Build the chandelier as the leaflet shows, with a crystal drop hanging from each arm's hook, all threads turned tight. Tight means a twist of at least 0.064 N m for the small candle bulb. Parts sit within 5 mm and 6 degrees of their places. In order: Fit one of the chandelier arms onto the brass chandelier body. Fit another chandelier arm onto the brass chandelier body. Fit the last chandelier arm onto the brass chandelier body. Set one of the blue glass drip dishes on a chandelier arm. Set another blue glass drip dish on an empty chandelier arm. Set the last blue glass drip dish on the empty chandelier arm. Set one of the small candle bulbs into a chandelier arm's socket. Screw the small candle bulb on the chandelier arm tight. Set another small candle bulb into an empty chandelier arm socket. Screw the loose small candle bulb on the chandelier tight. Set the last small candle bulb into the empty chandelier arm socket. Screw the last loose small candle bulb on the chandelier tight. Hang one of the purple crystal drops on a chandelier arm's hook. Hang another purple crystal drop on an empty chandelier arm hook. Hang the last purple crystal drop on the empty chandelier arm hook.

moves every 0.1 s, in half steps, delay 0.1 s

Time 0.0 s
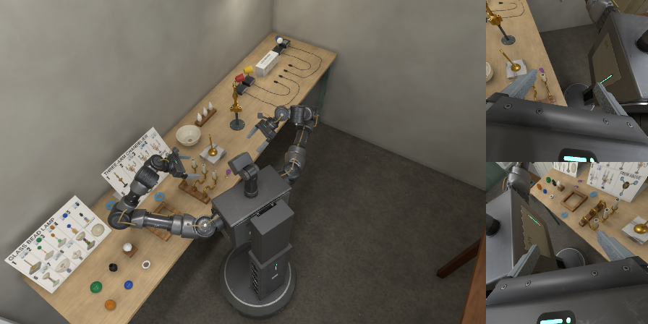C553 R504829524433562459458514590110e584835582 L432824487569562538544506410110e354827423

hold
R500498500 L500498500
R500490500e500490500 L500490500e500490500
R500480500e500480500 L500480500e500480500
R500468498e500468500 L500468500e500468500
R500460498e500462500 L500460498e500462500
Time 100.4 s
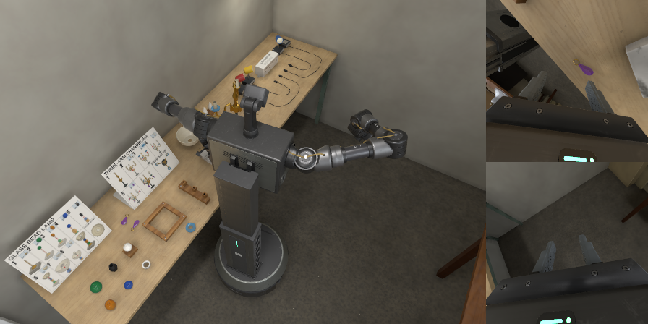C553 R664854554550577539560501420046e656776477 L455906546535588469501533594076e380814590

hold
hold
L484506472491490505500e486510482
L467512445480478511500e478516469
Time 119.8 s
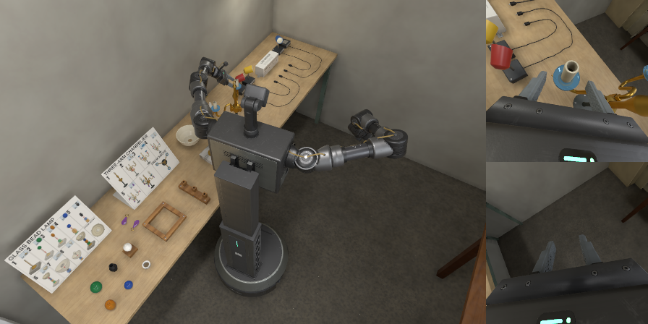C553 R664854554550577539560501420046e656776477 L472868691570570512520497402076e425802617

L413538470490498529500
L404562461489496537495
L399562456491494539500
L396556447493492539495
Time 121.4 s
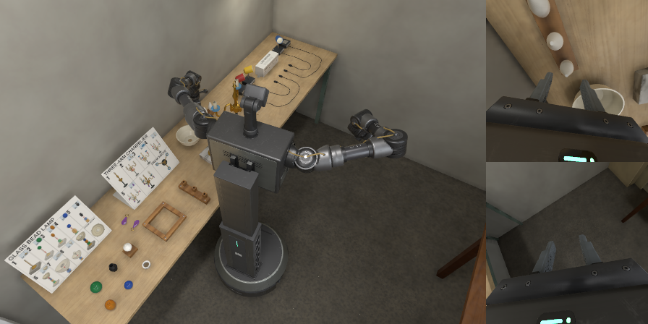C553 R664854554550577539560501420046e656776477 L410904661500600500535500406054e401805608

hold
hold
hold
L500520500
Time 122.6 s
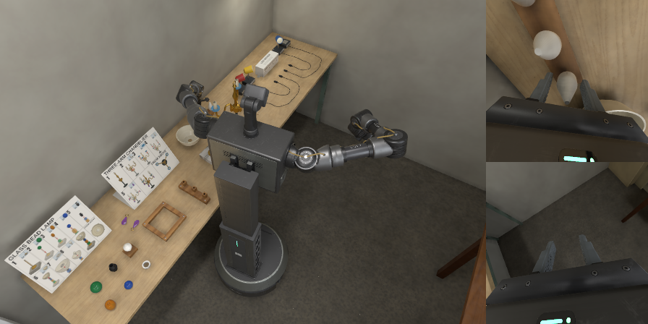C553 R664854554550577539560501420046e656776477 L410923662500600500534500406054e410818610

hold
L500502500
L500500500502500500495
hold
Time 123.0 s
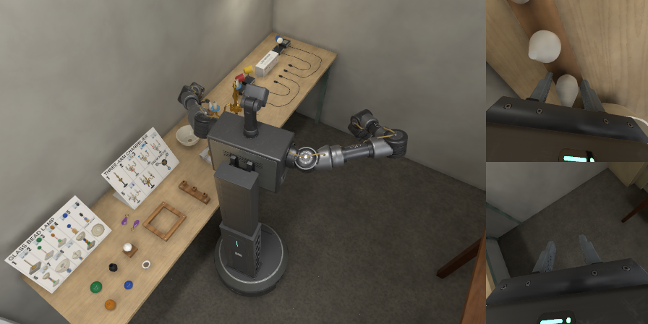C553 R664854554550577539560501420046e656776477 L410926662500600500534500406054e412821610

hold
L500500500500500500495
hold
L500500500500500500495
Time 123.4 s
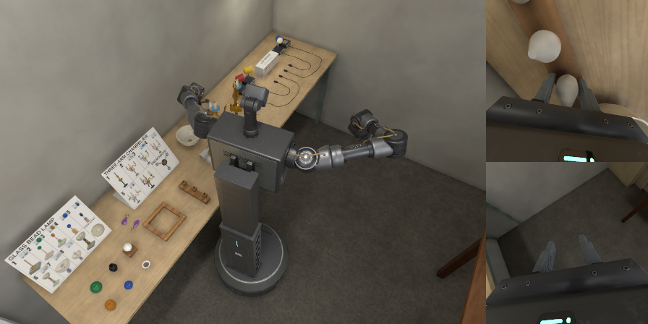C553 R664854554550577539560501420046e656776477 L409926662500600501534501406044e411820609

hold
L500498500500500498495
hold
L500500500500500500495
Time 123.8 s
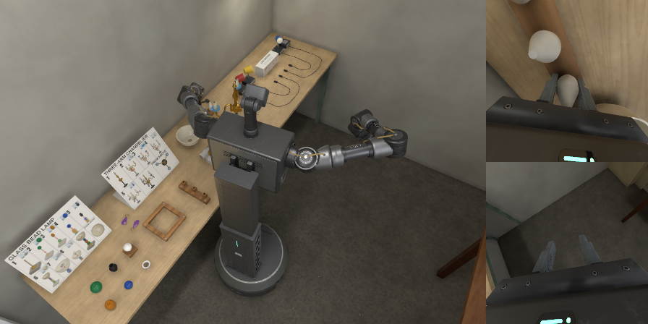C553 R664854554550577539560501420046e656776477 L409925662501600501534500406035e411820609

hold
L500500500500500500495
hold
hold
L500478498
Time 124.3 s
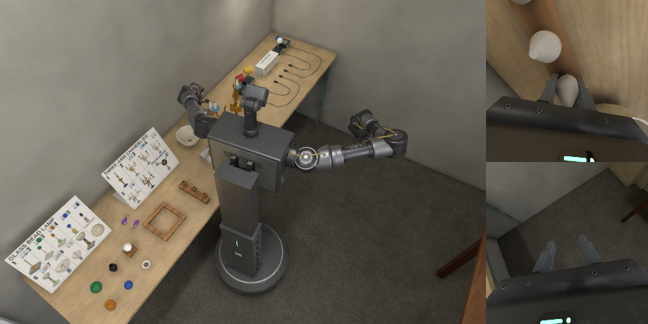C553 R664854554550577539560501420046e656776477 L410926662500600501534500406034e411821609

L502454500
L510432503502496502500
L520420505501492504500
L531406508503488506500
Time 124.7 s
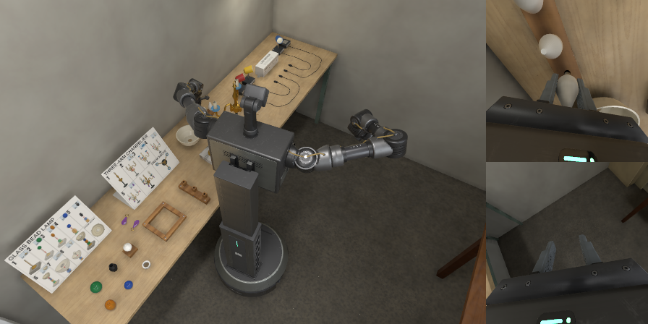C553 R664854554550577539560501420046e656776477 L411916662499600502536502407034e407814609

L539398511505486507500
L545394512507484507500
L545396508507482507500
L552398501505478505500
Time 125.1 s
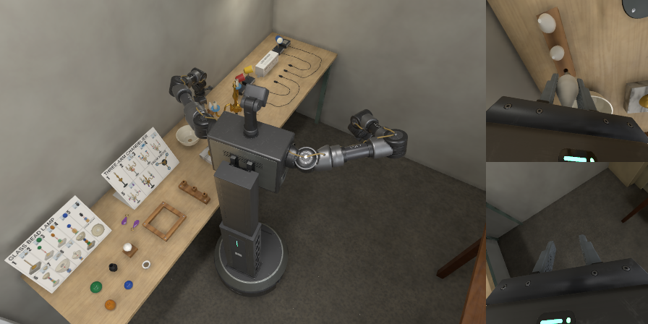C553 R664854554550577539560501420046e656776477 L419895664495600506545508411034e402802609

L558404492503474505500e511446510
L567408483502470502500e521432511
L574414474502468500500e525426509
L580424464501466496500e529424508
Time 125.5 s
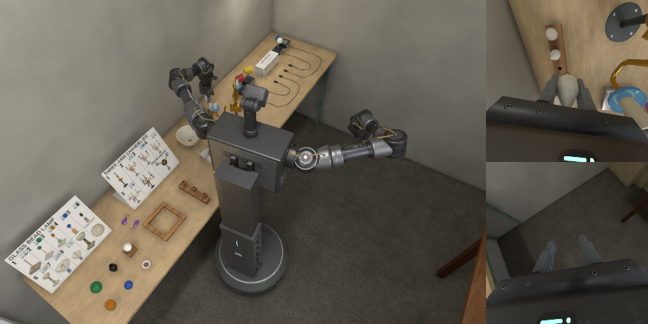C553 R664854554550577539560501420046e656776478 L433874662491599508563512423034e405787611

L579434454499462496500e528432504
L581434451499460494500e532428502
L581438451499460494500e534432501
L581440451499460494500e534436499
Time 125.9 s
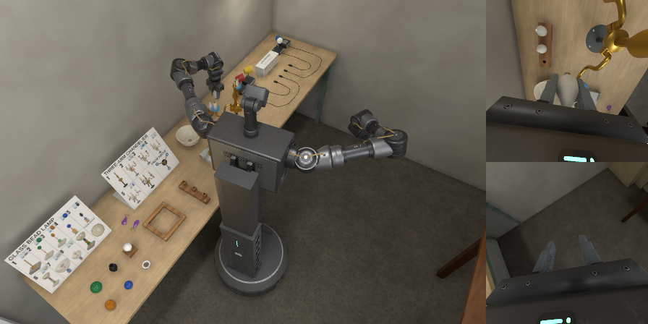C553 R664854554550577539560501420046e656776477 L447862653492600506579510440034e409776611

L581442451497460494500e534448499
L583442451497460492500e539446497
L583442453497462492500e539450497
L583446455499462494500e544460500
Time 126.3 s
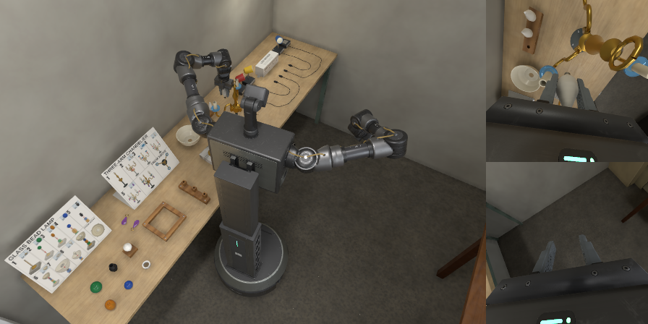C553 R664854554550577539560501420046e656776477 L463851643496600503593505463034e416764611

L584456461499462496500e553458499
L585472471499464496500e563464500
L585482481500468498500
L584496489500470498500
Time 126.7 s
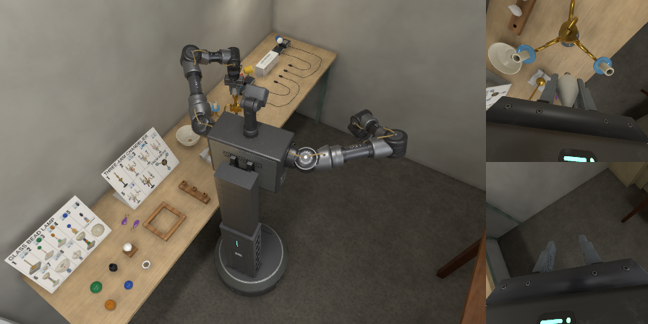C553 R664854554550577539560501420046e656776478 L480843636498600502599502488034e426756610

L581504497500472498500
L572512502500476500500
L566514505500478500500
L560514504500480500500
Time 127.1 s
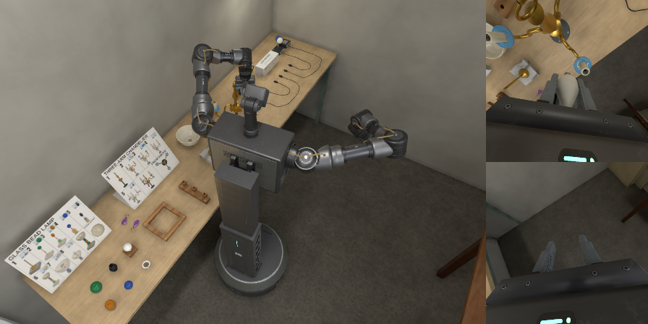C553 R664854554550577539560501420046e656776477 L497844636497600502600502508034e444757613

L554512503500484500500
L542514504500488500500
L530520502500490500500
L516524502
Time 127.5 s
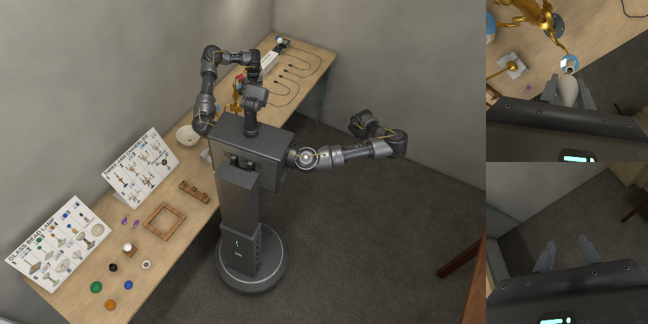C553 R664854554550577539560501420046e656776477 L506847636497600501598503517034e452759613

L506524501
L500520500
L498514500
L498508500
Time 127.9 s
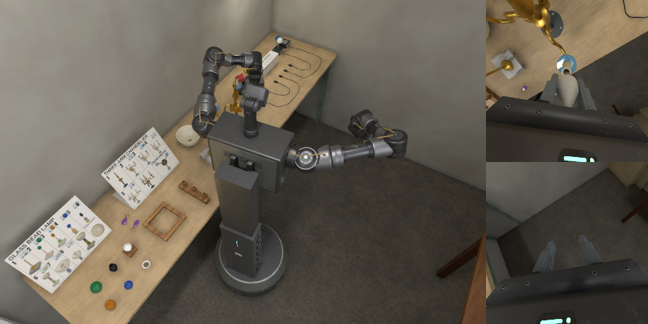C553 R664854554550577539560501420046e656776477 L507851636497600501598502519034e455763614

L500504500500498500500
hold
hold
hold
L498500498
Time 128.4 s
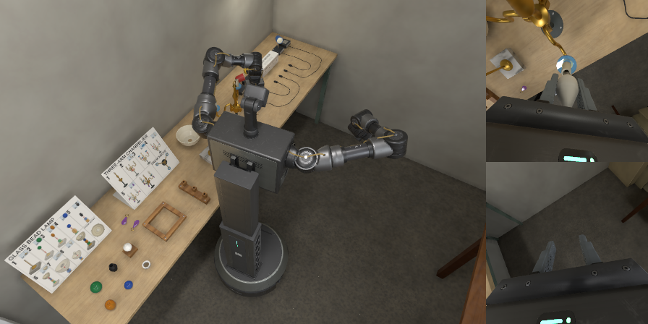C553 R664854554550577539560501420046e656776477 L507852636497600501598503520034e455763615

L499504496
L499508494502500498500
L499510494
L499510496
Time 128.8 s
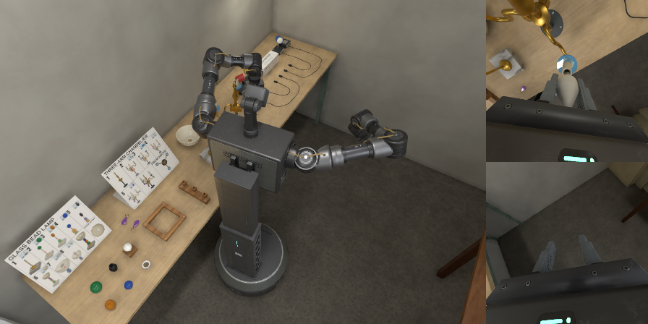C553 R664854554550577539560501420046e656776477 L507853636498600502598502520034e454764615

L500510498
L500512498
L500512500
L498512500
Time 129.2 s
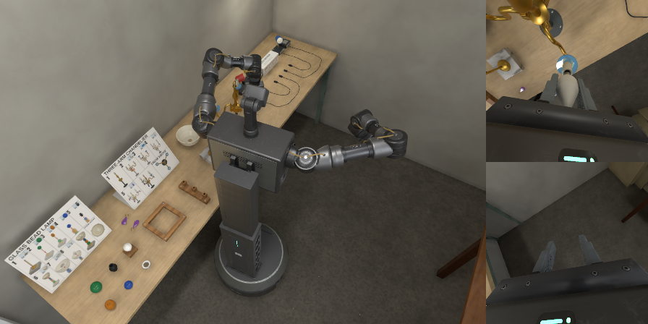C553 R664854554550577539560501420046e656776477 L507856635498600502598502520034e454765615

L498512500
L498512500
L500512500
L500510500e502500500
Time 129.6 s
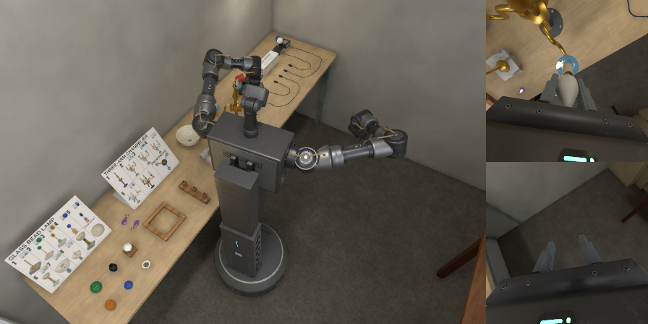C553 R664854554550577539560501420046e656776477 L507858635498600502598502520034e454767616

hold
hold
hold
hold
L500500500498542500507
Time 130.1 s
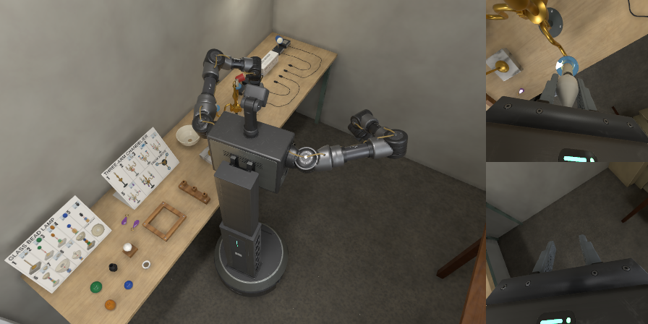C553 R664854554550577539560501420046e656776477 L507859635498600502598502520034e454767616

L500500500498584502500
L500502500498608502500
L500502500498608502500e507476491
L502500500498608500500e503486494
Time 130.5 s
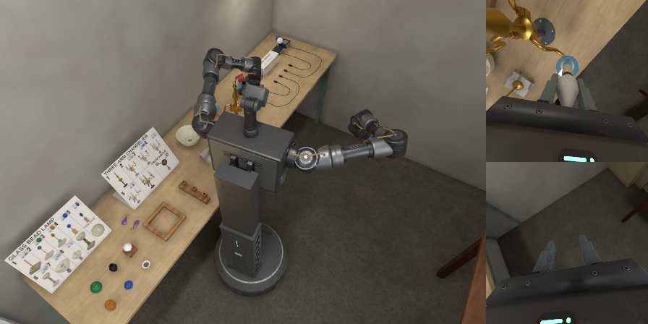C553 R664854554550577539560501420046e656776477 L507859635498600502594503465034e456763615

L502500500498610500500e500494498
L502500500498610500500
L502500498498608502500e498502502
L502500498498608502500
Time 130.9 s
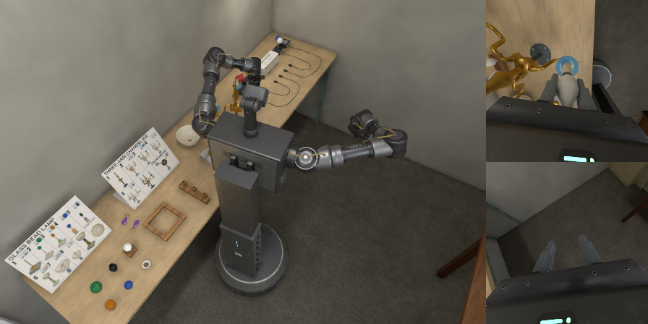C553 R664854554550577539560501420046e656776477 L507859635498600502552503415034e456762614

L502500498498608502500e498504502
L502500498498610502500
L502500498498610502500e500500500
L500500498498608502500e498506502
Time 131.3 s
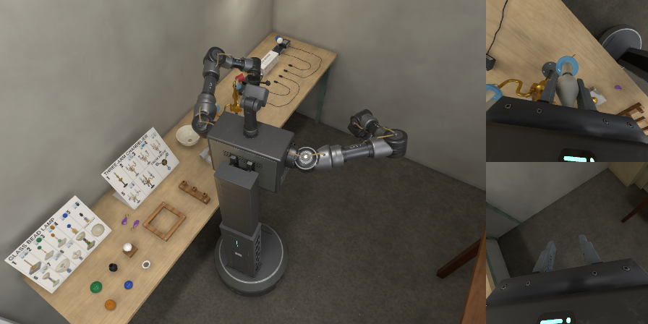C553 R664854554550577539560501420046e656776477 L507859636498600503480502402034e456762614

L503500496498610502500
L503500496498610502500
L502500498498602502511
L502500498498566502500
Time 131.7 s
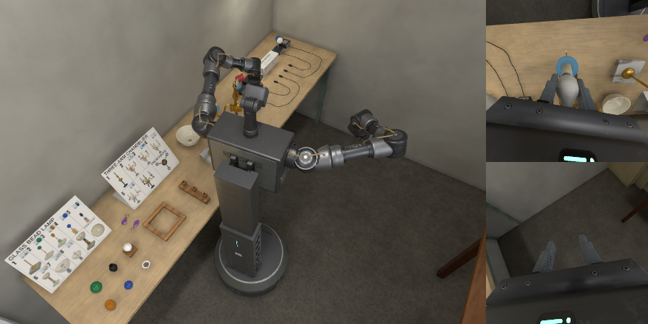C553 R664854554550577539560501420046e656776477 L507859636498600502418500443034e456761614

L500500498500528500500
hold
L498500500500492500500
L500500500500454500500
